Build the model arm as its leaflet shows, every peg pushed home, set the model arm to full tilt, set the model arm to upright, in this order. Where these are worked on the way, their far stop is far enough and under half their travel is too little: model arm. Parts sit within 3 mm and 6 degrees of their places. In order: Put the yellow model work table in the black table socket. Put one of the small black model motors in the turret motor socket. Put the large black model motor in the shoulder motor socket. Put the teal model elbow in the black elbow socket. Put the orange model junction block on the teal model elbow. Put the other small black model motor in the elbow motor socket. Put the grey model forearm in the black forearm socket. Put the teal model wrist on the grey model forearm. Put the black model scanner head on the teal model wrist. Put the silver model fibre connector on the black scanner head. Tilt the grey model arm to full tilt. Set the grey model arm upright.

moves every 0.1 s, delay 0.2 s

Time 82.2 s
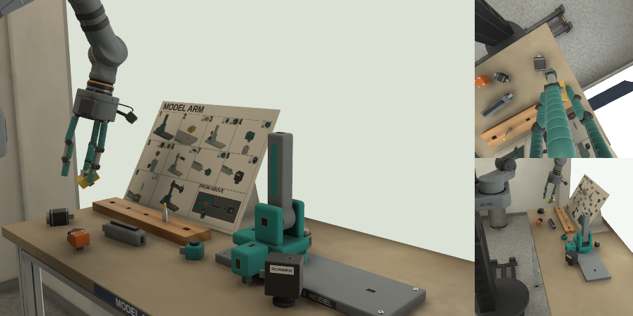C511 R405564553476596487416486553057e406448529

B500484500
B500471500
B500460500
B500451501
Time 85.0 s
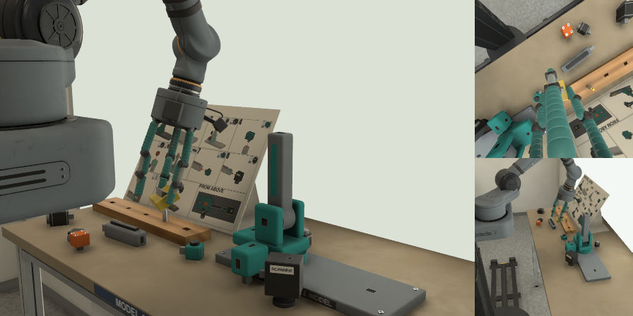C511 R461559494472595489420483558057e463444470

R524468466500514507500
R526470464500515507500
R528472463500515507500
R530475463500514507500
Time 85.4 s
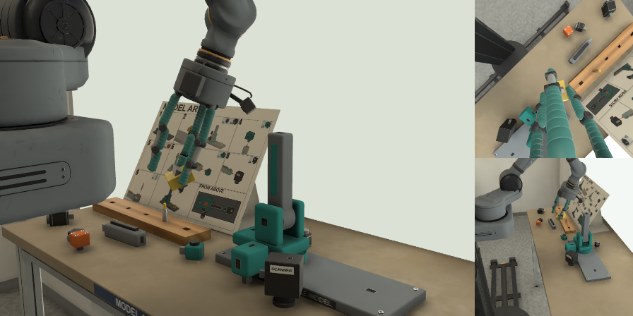C511 R471545479462593498436476573057e472433454

R533481463500514507500
R536491463500514507500
R539500465500514507500
R542510471500514507500
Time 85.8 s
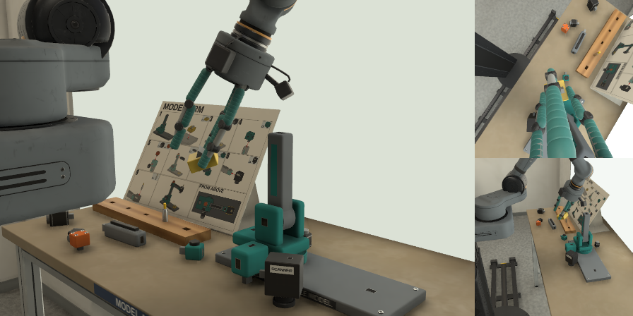C511 R484535464454589508456470585057e482428439

R544518477500514507500
R544523481501514506500
R544525484501514505500
R544527486501515505500
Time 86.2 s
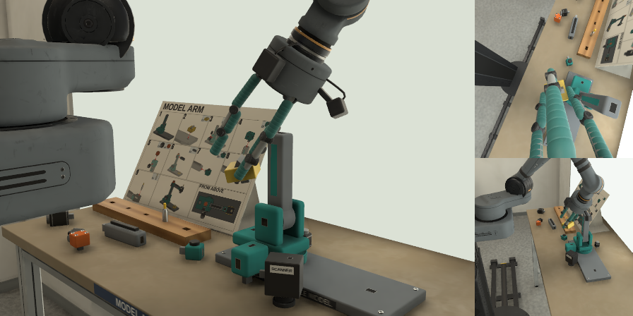C511 R502538451448583519478466591057e502434428

R544528487500515505500
R545529489500515505500
R545529491501515505500
R544530491501515505500
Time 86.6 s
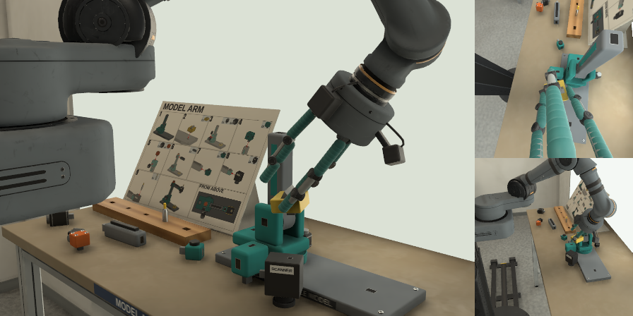C511 R521549445446578531502464593057e522448418

R544530492501515504500
R541529493501514504500
R535528495501512503500
R522527497501508501500
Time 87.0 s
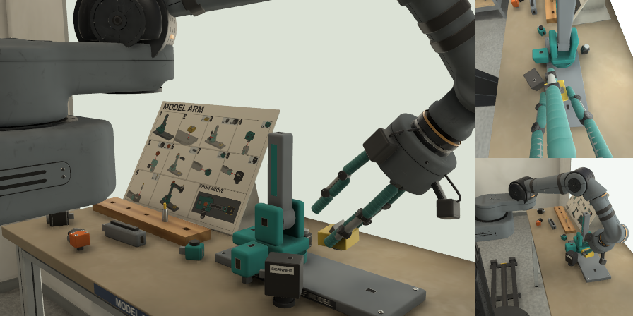C511 R540562441447573543525464590057e538467408

R510524500
R503514502
R501505502499501499500
hold
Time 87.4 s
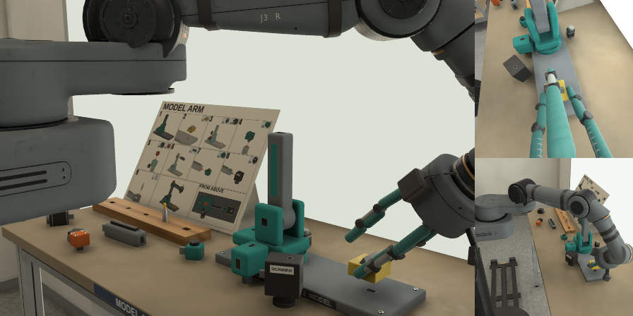C511 R550573439449570550536464586057e544483402

hold
R502504501499500499500
R503508501498501498500
R502509501
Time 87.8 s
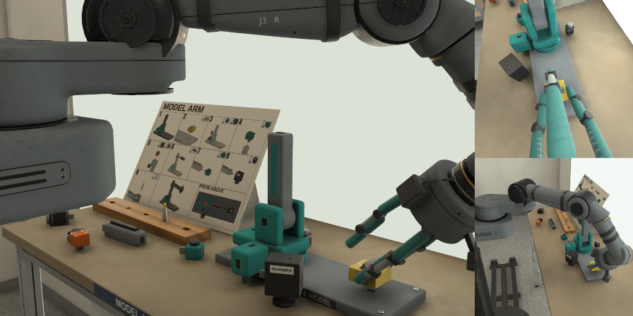C511 R551574439450570550537465586057e544483402

R501507501
hold
hold
R500500500
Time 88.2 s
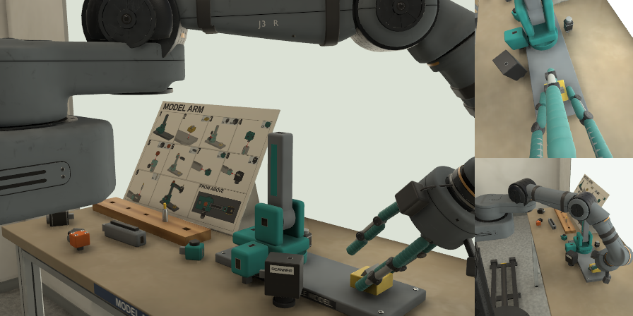C511 R551578439451572549537466586057e544485403

hold
R500501500
R500504500500499500500
R501507500
R501506500
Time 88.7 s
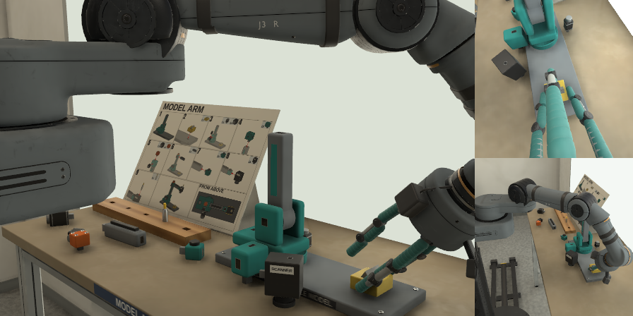C511 R551578439451572549537466586057e544485403

R501504500500500500500
R501501500
R501499500
R501498500
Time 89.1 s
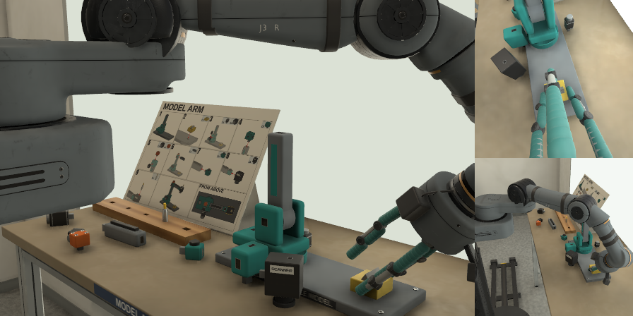C511 R551579439450572549536466587056e545487403

hold
hold
R501499500499500500510
R500500500499500499500
hold
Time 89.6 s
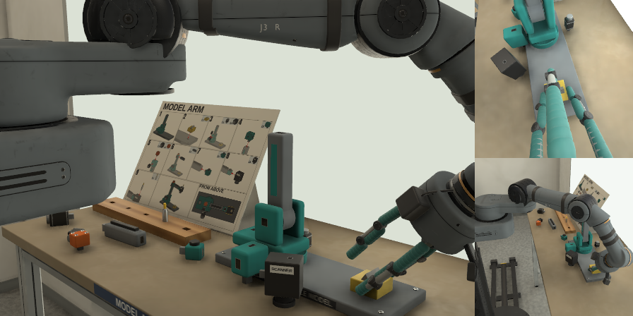C511 R551579439451572549536466587057e544487403

R500501500
hold
hold
hold
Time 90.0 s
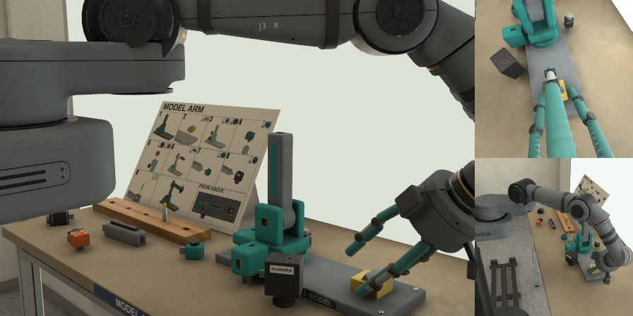C511 R552579440451573548536466587067e544486403

R506490493
R513480488500499500500
R514475489501497498500
R509476497503493496476
R502482510504489494500
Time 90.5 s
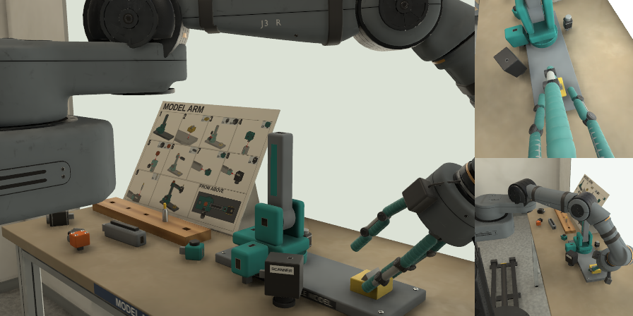C511 R554575437451573548536466587067e545484401

R497488521505486492500
R494492527505485491500
R493494527505485491500
R493495528505485491500
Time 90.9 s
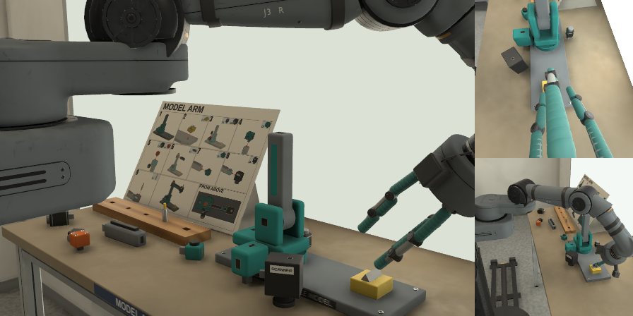C511 R556567440451575545519459589055e544478405

R494496529505485491500
R493497530505485491500
R493497531505486491500
R493497530505486491500
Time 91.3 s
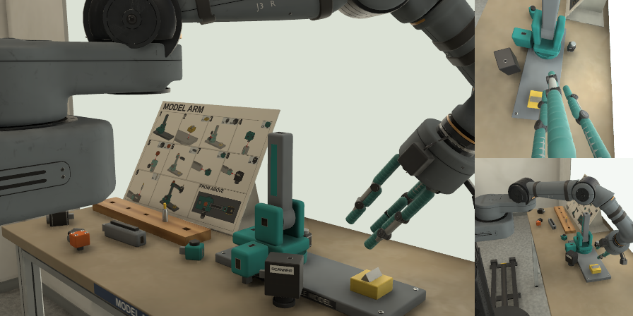C511 R553565452452578539493451587043e541474416

R493498528505485491500
R493499527505485491500
R493500527505485491500
R493501525506485491500
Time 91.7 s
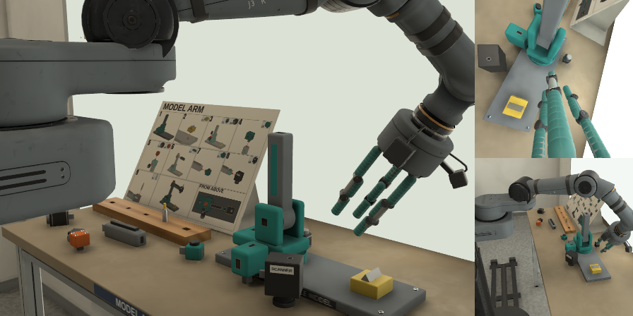C511 R550563465454582535467448579043e537471426

R493501523506486491500
R493502521505486491500
R493504519505487491500
R491511515503491494500
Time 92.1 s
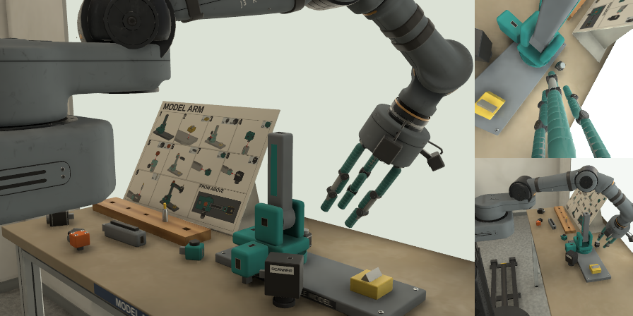C511 R546564476458585532444448564043e532469435

R490517510501496497500
R494513506
hold
R500500500
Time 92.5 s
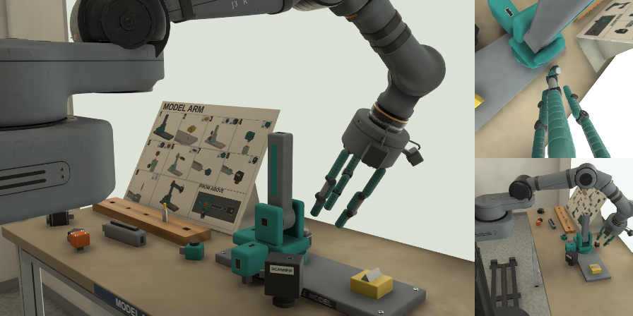C511 R543568483461587530431451553043e528470441

hold
R499502500
R496509502
R491516505501501501500e496513505
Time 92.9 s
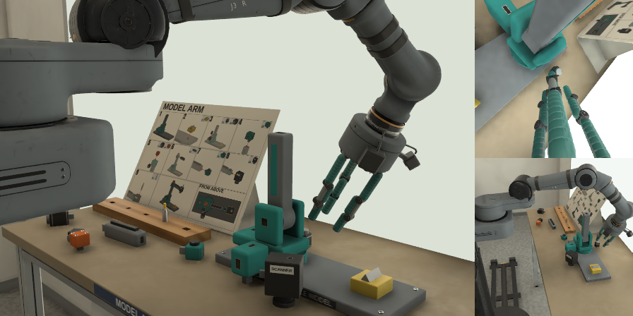C511 R542569483461587530431451553043e528470441

R489521507e495514506
R488523508500501500500
R490521508
R492517506
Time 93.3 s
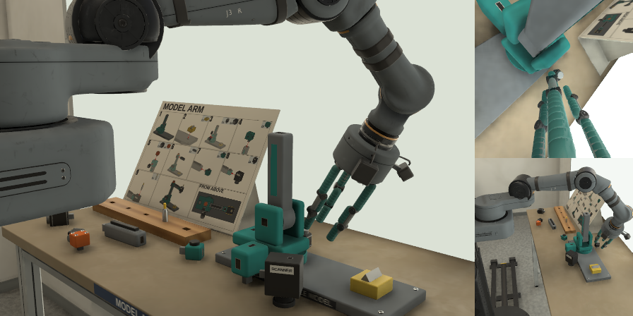C511 R539575485461586532432450553043e527475443

R496510504
hold
hold
R500500500500500500483
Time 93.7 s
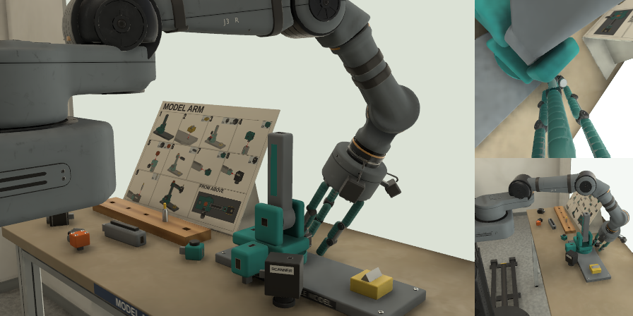C511 R536583488461586531432450553043e526479445

hold
hold
hold
hold
